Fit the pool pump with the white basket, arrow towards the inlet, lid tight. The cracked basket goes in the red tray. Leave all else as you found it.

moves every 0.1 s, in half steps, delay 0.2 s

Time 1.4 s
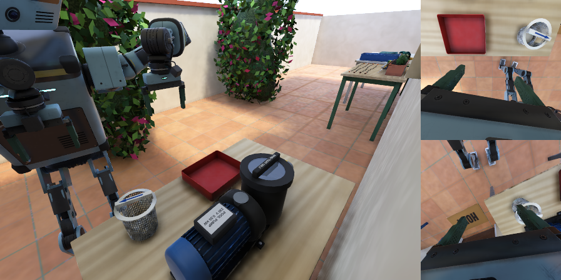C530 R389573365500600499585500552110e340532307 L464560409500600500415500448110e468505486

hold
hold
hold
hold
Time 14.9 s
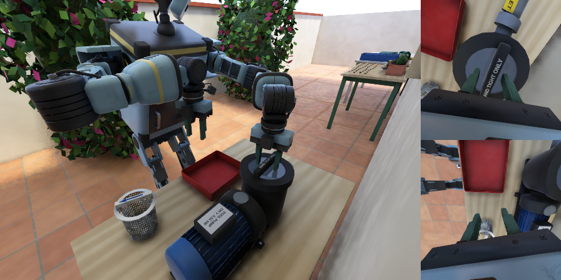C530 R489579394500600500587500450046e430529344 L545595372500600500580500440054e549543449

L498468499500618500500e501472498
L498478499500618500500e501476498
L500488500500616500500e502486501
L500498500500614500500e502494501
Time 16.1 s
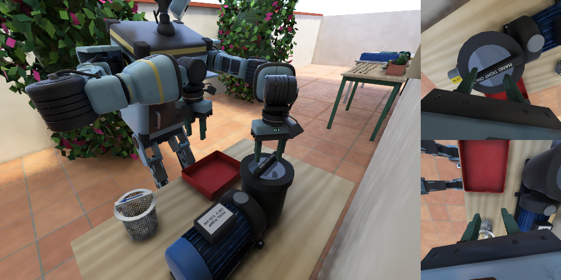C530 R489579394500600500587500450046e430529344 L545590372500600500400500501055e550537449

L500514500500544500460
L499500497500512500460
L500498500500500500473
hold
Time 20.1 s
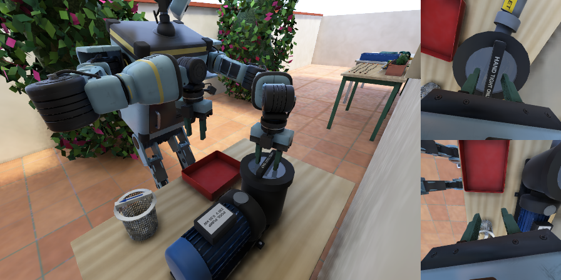C530 R489579394500600500587500450046e430529344 L545594371500600500578500437054e549543449

L500470500500620500500e503482499
L500480500500618500500e502486501
L499494502500614500500e500492500
L500496500500614500500
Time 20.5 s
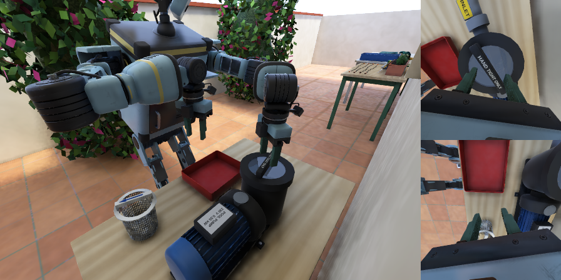C530 R489579394500600500587500450046e430529344 L545587372500600500507500400059e550537449

L500500500500614500500
L498506499500614500500
L500506500498614499500e504496500
L500516500498614499500
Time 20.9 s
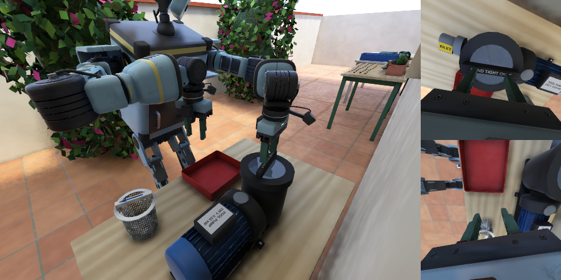C530 R489579394500600500587500450046e430529344 L545586372500600500429500429059e550536449

L502526501500614500496
L500532500500614500500
L499532497500610500460e496510500
L500524500500576500460e498504499
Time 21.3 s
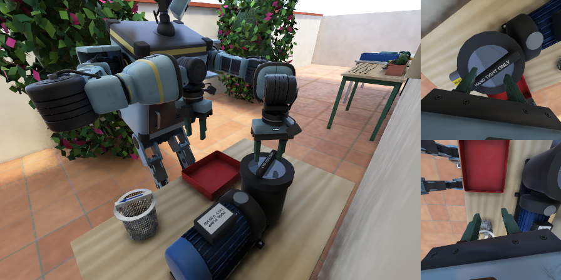C530 R489579394500600500587500450046e430529344 L545590372500600500400500507059e550537449

L500510500500532500460
L500502500500506500473
hold
hold
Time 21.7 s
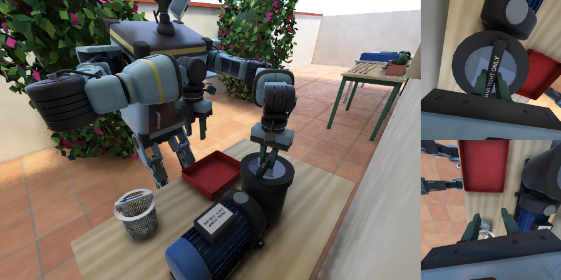C530 R489579394500600500587500450046e430529344 L545594372500600500419500559018e550538449

L500500500500496500500
L500500500500464500500
L500498500500424500500
L500498500500402500500
L500498500500396500500
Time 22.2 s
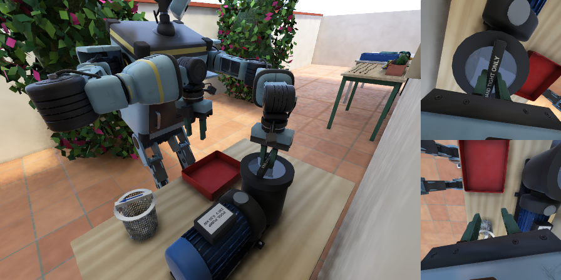C530 R489579394500600500587500450046e430529344 L545594372500600500413500550018e550538449

L500496500500396500500e500498500
L500496500502396501500
L500496500502396501500
L500496500502396501500e500498500
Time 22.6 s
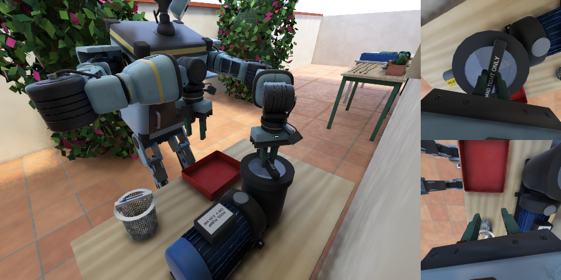C530 R489579394500600500587500450046e430529344 L545594372500600500401500485018e550539449

L502494501502396501500
L502494501501396503500
L502496501501396503500
L502496501501396503500
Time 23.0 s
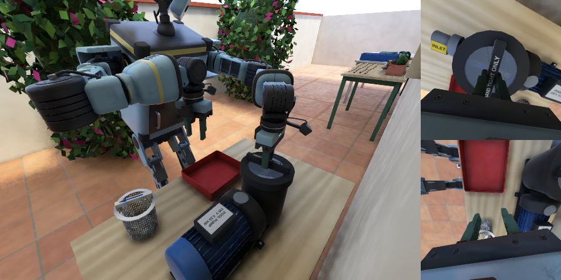C530 R489579394500600500587500450046e430529344 L545594372501600500448500414018e550540449

L502496501501396503500e500498500
L501496503501396503500
L501496503501396503500
L501496503499400502500
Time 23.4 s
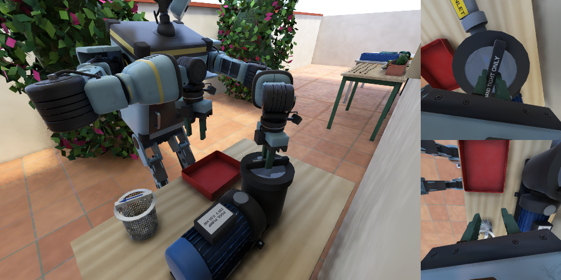C530 R489579394500600500587500450046e430529344 L545594371501600500524500403018e549541449

L501494503499430502500
L501490503499472502500
hold
hold
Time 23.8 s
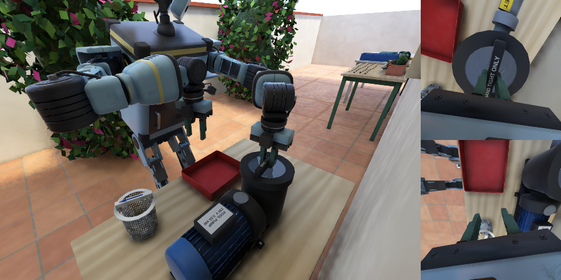C530 R489579394500600500587500450046e430529344 L545593371500600499580500440018e549542449

hold
L501476503
L503456506
L519452523e525474517
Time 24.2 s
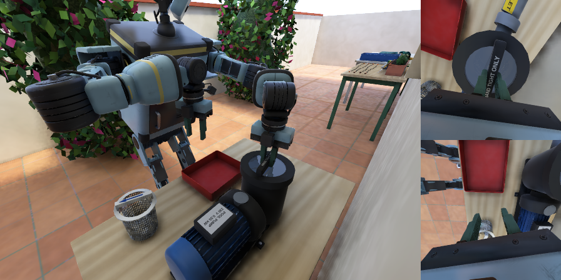C530 R489579394500600500587500450046e431529344 L545592372500600500581500442017e550542449

L536466542e543484537
L554480558e558496555
R505500499 L565494571e564508568
R524500491500504500500 L570498578e562510576
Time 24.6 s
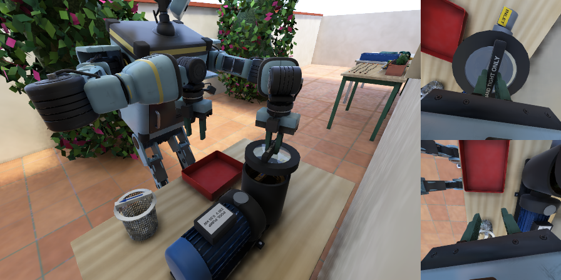C530 R489579394500600500587500450046e430529344 L551584378500600499581500441017e555538453

R548502482500506500500 L570496578e555506576
R569504473500508500500 L571498577e549504575
R584506468500510500500 L569502576e541504576
R590504465498512499500 L569498576e535502574
